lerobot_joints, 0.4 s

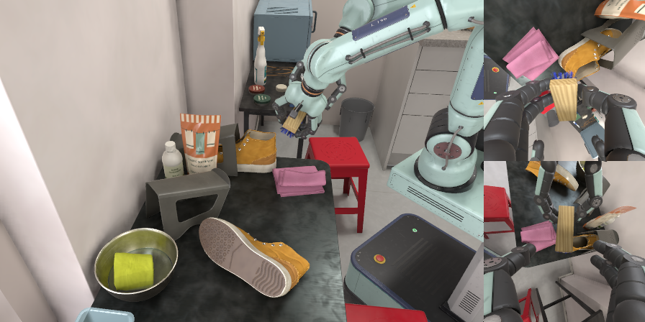R joints -67 48 -20 77 20 54 -17, 428 407 278, 2 61 -79, 81 46 37, 104, tips 0 -64 177, 15 62 178, -15 62 178. L joints 21 -12 -24 119 -3 54 134, 391 516 223, 46 -16 -87, 82 44 36, 37, tips 0 30 176, 15 -30 178, -15 -29 178. Torso joints 372. Camera -258 1203 771, 64 -49 -59, -61 -79 0
{"right_j1.pos": -67.1, "right_j2.pos": 48.3, "right_j3.pos": -20.3, "right_j4.pos": 76.6, "right_j5.pos": 19.9, "right_j6.pos": 53.9, "right_j7.pos": -17.0, "right_grip.pos": 68, "right_thumb_x.pos": 0.0, "right_thumb_y.pos": -64.2, "right_thumb_z.pos": 176.7, "right_index_x.pos": 15.2, "right_index_y.pos": 62.4, "right_index_z.pos": 178.4, "right_middle_x.pos": -15.2, "right_middle_y.pos": 62.4, "right_middle_z.pos": 178.4, "left_j1.pos": 21.3, "left_j2.pos": -11.9, "left_j3.pos": -23.5, "left_j4.pos": 119.1, "left_j5.pos": -2.8, "left_j6.pos": 53.8, "left_j7.pos": 133.5, "left_grip.pos": 24, "left_thumb_x.pos": 0.0, "left_thumb_y.pos": 30.4, "left_thumb_z.pos": 175.7, "left_index_x.pos": 15.2, "left_index_y.pos": -29.6, "left_index_z.pos": 178.2, "left_middle_x.pos": -15.2, "left_middle_y.pos": -28.8, "left_middle_z.pos": 177.8, "t1.pos": 372.4}

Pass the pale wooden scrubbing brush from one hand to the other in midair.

{"right_j1.pos": -65.2, "right_j2.pos": 53.9, "right_j3.pos": -17.8, "right_j4.pos": 73.4, "right_j5.pos": 22.6, "right_j6.pos": 51.0, "right_j7.pos": -17.4, "right_grip.pos": 53, "right_thumb_x.pos": 0.0, "right_thumb_y.pos": -51.0, "right_thumb_z.pos": 176.7, "right_index_x.pos": 15.2, "right_index_y.pos": 49.0, "right_index_z.pos": 178.4, "right_middle_x.pos": -15.2, "right_middle_y.pos": 49.0, "right_middle_z.pos": 178.4, "left_j1.pos": 21.3, "left_j2.pos": -11.9, "left_j3.pos": -23.6, "left_j4.pos": 119.0, "left_j5.pos": -2.8, "left_j6.pos": 54.0, "left_j7.pos": 133.5, "left_grip.pos": 15, "left_thumb_x.pos": 0.0, "left_thumb_y.pos": -9.5, "left_thumb_z.pos": 155.8, "left_index_x.pos": 15.2, "left_index_y.pos": 4.7, "left_index_z.pos": 164.4, "left_middle_x.pos": -15.2, "left_middle_y.pos": 4.4, "left_middle_z.pos": 164.8, "t1.pos": 372.5}
